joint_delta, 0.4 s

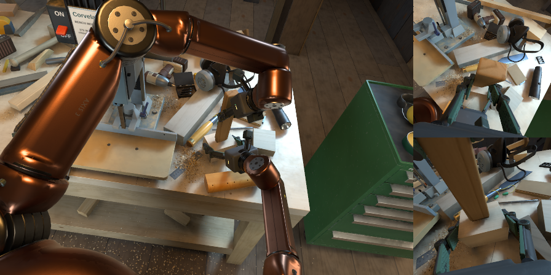R joints 73 -3 -59 31 -71 35 -61, 677 351 3, 21 82 -53, 97 -25 0, 99. L joints 119 52 -124 74 -81 81 -68, 674 338 166, 14 52 -85, 97 -24 1, 41. Torso joints 389. Camera 167 -52 801, 47 43 -77, 77 -63 12

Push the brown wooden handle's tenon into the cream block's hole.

R500501499502499500501536 L501503502501503500497544
